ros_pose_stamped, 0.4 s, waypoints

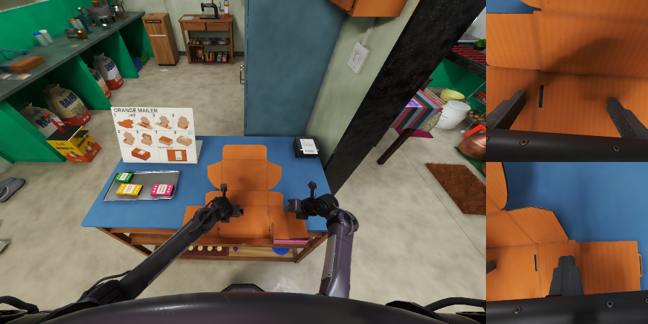R 475 -197 836, 32 42 -85, 0 -90 -45, 0. L 468 68 817, 35 -1 -94, -2 -100 0, 109. Base. Head 0 50. Camera 130 0 1578, 64 0 -77, 0 -100 0
right_pose: {position: {x: 0.4746, y: -0.1973, z: 0.8355}, orientation: {x: -0.961, y: 0.039, z: -0.157, w: 0.226}}
right_gripper: {position: 0.0000}
left_pose: {position: {x: 0.4682, y: 0.0680, z: 0.8175}, orientation: {x: 0.984, y: -0.012, z: 0.177, w: 0.001}}
left_gripper: {position: 0.1093}
base: {forward: 0.0000, left: 0.0000, turn_left: 0.000}
head: {pan: -0.001, tilt: 0.872}

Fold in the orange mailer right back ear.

right_pose: {position: {x: 0.5636, y: -0.2166, z: 0.8372}, orientation: {x: -0.935, y: 0.050, z: -0.149, w: 0.317}}
right_gripper: {position: 0.0001}
left_pose: {position: {x: 0.4667, y: 0.0683, z: 0.8111}, orientation: {x: 0.985, y: -0.016, z: 0.174, w: -0.006}}
left_gripper: {position: 0.1095}
base: {forward: 0.0000, left: -0.0002, turn_left: 0.000}
